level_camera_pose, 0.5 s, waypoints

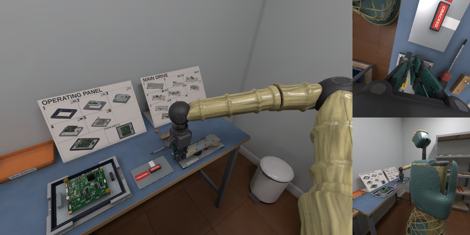R 16 553 477, 1 100 -1, -54 1 84, 8. Base. Head -20 35. Camera 606, 0 58 81, 100 0 0
R504638369501600499446501584008 B500500500 E500500

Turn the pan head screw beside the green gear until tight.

R503638372500600499513501599000
